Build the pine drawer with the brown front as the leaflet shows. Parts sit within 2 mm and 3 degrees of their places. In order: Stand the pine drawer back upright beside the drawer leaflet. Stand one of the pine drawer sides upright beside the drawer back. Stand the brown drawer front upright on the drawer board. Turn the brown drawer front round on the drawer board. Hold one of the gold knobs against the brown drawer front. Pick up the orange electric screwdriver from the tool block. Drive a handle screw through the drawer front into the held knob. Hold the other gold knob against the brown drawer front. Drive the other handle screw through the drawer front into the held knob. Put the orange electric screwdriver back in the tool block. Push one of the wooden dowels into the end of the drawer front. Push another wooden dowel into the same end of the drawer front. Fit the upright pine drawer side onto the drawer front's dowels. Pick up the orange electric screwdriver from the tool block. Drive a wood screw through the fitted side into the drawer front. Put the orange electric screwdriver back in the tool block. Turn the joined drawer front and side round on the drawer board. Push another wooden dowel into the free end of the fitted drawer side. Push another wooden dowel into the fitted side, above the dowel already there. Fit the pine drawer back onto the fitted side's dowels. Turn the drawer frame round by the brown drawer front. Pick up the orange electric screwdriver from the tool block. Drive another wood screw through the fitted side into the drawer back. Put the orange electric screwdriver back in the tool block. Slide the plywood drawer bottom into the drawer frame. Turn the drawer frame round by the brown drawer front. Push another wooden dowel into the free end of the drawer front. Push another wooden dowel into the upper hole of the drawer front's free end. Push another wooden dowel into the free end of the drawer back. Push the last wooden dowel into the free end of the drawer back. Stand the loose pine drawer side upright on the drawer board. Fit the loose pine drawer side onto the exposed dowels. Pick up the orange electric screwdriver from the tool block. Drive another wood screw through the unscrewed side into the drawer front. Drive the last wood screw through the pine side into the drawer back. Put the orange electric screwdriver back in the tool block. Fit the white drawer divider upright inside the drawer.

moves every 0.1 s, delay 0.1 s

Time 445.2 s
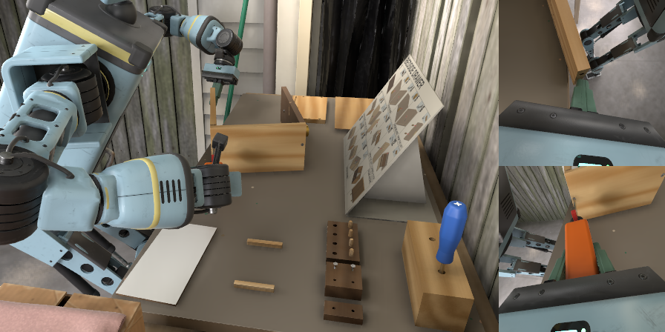C527 R481619452496548588600499505042e425568361 L471617577475580445409500542000e423562652

hold
hold
hold
hold
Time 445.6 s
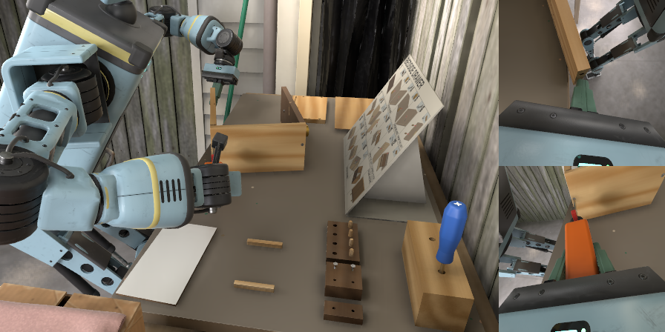C527 R481618452496548588600499505042e425568361 L471617577475580445409500542000e423562652

hold
hold
hold
R498499507
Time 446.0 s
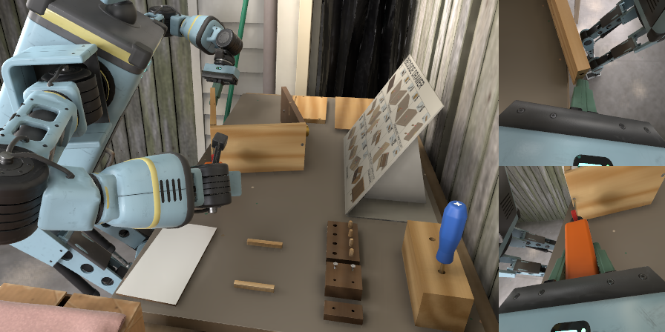C527 R481618452496548588600499505042e425568361 L471617577475579445409500542000e423562652

hold
R497499508
hold
hold
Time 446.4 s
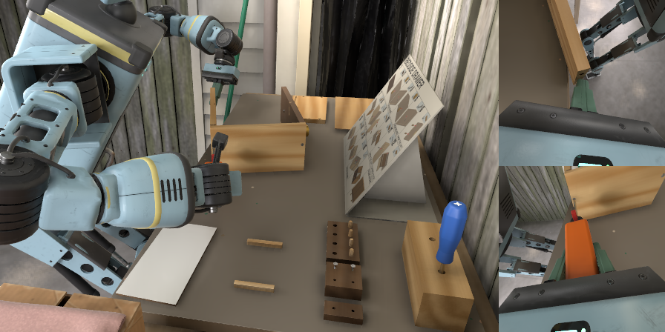C527 R481618452496548587600499505042e425568361 L471617577475580445409500542000e423562652

hold
R497499508
hold
R497499509
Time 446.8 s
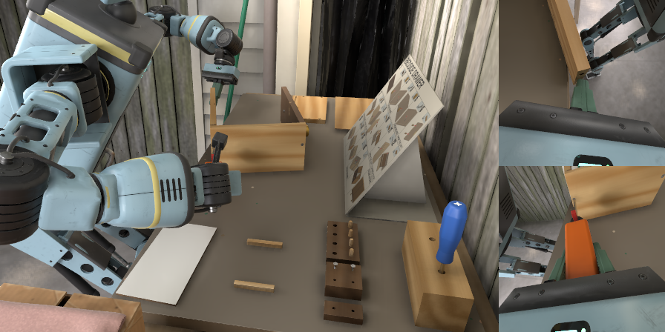C527 R481618453496548587600499505042e425568361 L471617577475580445409500542000e423562652

L499500493
hold
R497500509 L499500492
hold
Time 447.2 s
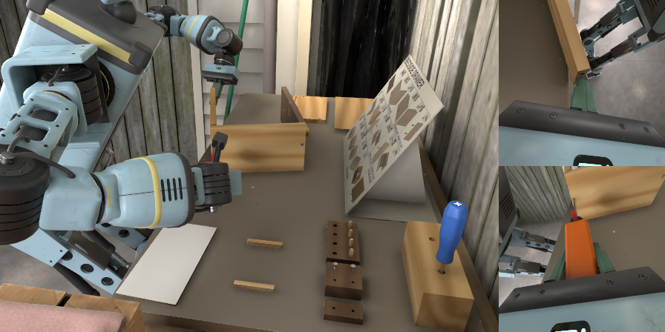C527 R481618453496548587600499505042e425568361 L471617577475580445409500542000e423562652

R497499510 L499500491
R497499510
L499500490
R496500511 L499500490497499500500
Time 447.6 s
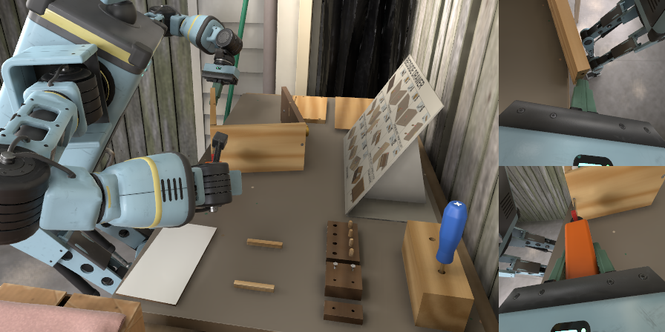C527 R481618453496548587600499506042e425568361 L471617576475580445409500542000e423562652

L499500490
L499500489
hold
hold
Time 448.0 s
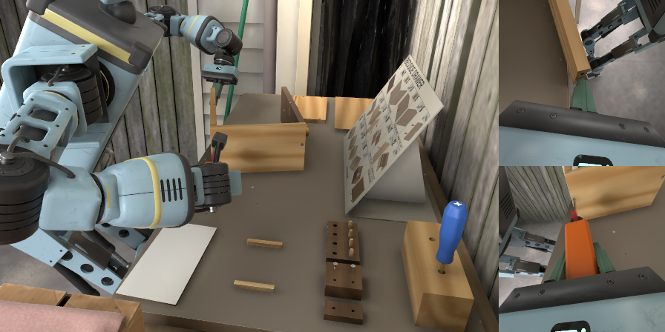C527 R481618453496548588600498505042e425568361 L471617576476580445409500541000e423562652

L499500489
hold
hold
hold
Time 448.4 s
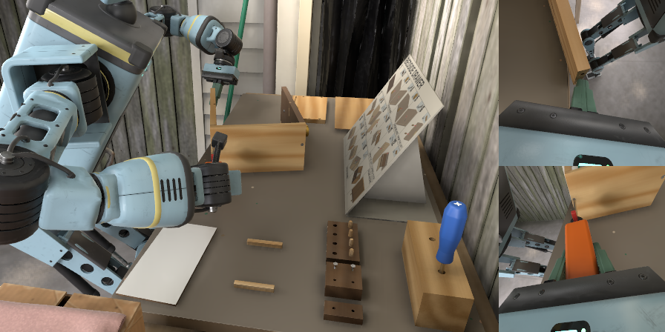C527 R481618453496548588600498505042e425568361 L471617576476580445409500541000e423562651

R496500511501499503500 L499500489
hold
hold
L499500489
